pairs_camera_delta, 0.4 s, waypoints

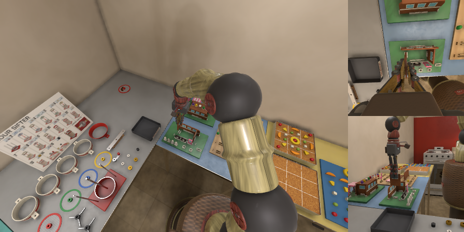R 38 33 923, 0 59 81, 89 36 -27, 6. Base. Camera 934, 0 -59 -81

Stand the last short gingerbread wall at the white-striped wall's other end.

position x=+2 y=+33 z=+46 rotation rx=-0.1 ry=+0.0 rz=+0.0 grip=+1 | base forward=+0 left=+0 turn_left=+0.0
